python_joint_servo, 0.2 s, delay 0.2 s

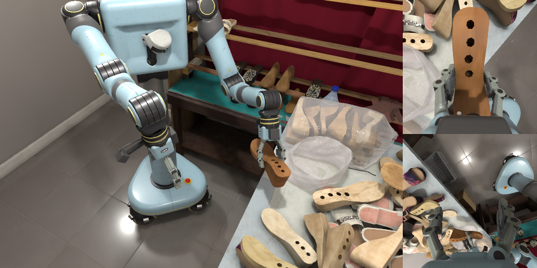R joints 73 -15 37 3 -109 -90, 644 -47 311, -3 13 -99, -96 -26 0, 104. L joints 24 16 94 18 -88 -5, 591 325 165, 49 -5 -87, -11 -99 -1, 57. Torso joints 487. Camera 1144 -100 895, -71 21 -67, 29 96 0
right.servo_j([1.275, -0.269, 0.642, 0.055, -1.901, -1.565])
right.gripper.move(0.104)
left.servo_j([0.427, 0.273, 1.644, 0.320, -1.535, -0.086])
left.gripper.move(0.057)
torso.move(0.487)

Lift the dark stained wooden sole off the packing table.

right.servo_j([1.273, -0.269, 0.645, 0.054, -1.902, -1.565])
left.servo_j([0.539, 0.077, 1.567, 0.340, -1.641, -0.481])
left.gripper.move(0.032)
